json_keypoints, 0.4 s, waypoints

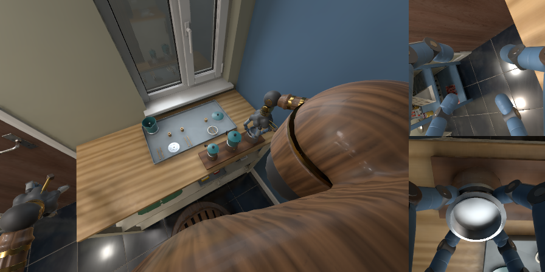R 402 -593 104, 1 1 -100, 70 71 1, 67, tips 0 -45 179, 43 0 179, 0 41 178, -43 0 179. L 560 577 154, 59 40 -70, 28 -92 -29, 90, tips 0 55 179, 54 0 179, 0 -55 179, -54 0 179. Base. Head -29 57. Camera 94 -34 859, 48 -26 -83, -48 -88 0
{"right": {"points": [400.9, -593.3, 224.1, 371.2, -623.7, 103.7, 432.2, -561.4, 104.5], "thumb": [0.0, -45.4, 178.9], "index": [42.9, -0.2, 179.0], "middle": [0.0, 41.4, 177.5], "ring": [-43.2, 0.1, 178.9]}, "left": {"points": [489.8, 529.3, 239.1, 575.4, 527.1, 138.7, 544.8, 627.6, 170.3], "thumb": [0.0, 54.9, 178.7], "index": [54.4, 0.0, 178.6], "middle": [0.0, -54.5, 178.7], "ring": [-54.4, 0.0, 178.6]}, "base": [0.0, 0.0, 0.000], "head": [-0.500, 0.986]}

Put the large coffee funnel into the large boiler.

{"right": {"points": [400.6, -592.3, 215.0, 368.1, -625.9, 94.9, 433.8, -558.8, 95.1], "thumb": [0.0, -48.7, 178.8], "index": [46.4, -0.5, 178.7], "middle": [-0.1, 45.8, 177.9], "ring": [-46.9, 0.0, 178.7]}, "left": {"points": [489.9, 529.6, 239.1, 575.4, 527.2, 138.6, 544.9, 627.9, 170.3], "index": [54.2, 0.0, 178.2], "middle": [0.0, -54.3, 179.1], "ring": [-54.1, 0.0, 178.2]}}
